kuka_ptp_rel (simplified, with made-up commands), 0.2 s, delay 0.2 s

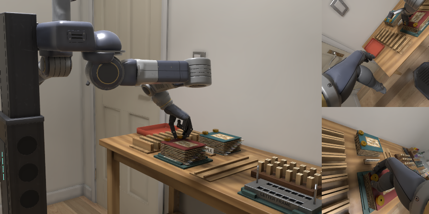R joints 15 88 -105 96 53 -94 120, 493 -68 73, 1 0 -100, 82 -58 1, 17, tips 12 30 124, 25 60 125, 6 64 125, -10 43 56, -22 42 51. L joints 87 80 -45 130 99 -103 27, 307 277 259, -12 0 -99, -96 24 12, 96, tips 15 12 123, 21 -106 124, 4 -106 125, -13 -107 122, -28 -104 102. Torso joints 566. Base. Camera -396 -1170 443, 57 80 -18, 81 -58 2

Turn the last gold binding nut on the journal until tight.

R: PTP_REL {A1 -0.18, A2 -0.05, A3 -0.09, A4 -0.04, A5 -0.21, A6 0.14, A7 -0.19}
R: GRIP(0.0)
R: SET_thumb({thumb_x -2.6, thumb_y -1.2, thumb_z 0.7})
R: SET_index({index_x -0.2, index_y -1.0, index_z 0.2})
L: PTP_REL {A1 0.09, A2 -0.04, A3 0.07, A4 0.05, A5 0.07, A6 -0.03, A7 -0.04}
